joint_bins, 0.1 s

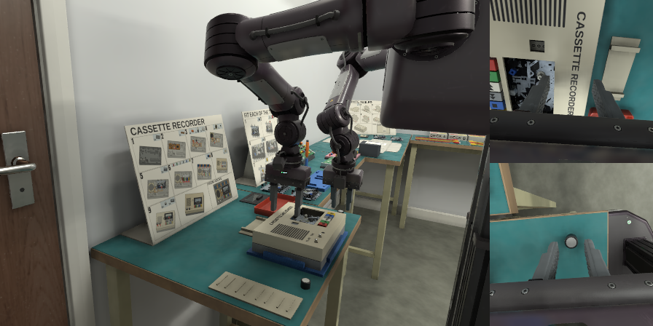R joints 86 46 -136 127 -61 -32 77, 250 -243 818, -1 -17 -98, -100 1 1, 34. L joints 82 7 -111 99 -69 -11 91, 353 -23 857, 0 0 -100, 100 0 0, 57. Torso joints 789. Base. Camera 63 758 1183, 46 -86 -24, -88 -48 3

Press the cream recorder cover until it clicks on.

122 129 132 125 129 125 124 79 128 134 127 141 128 123 134 133 128 128 128 128
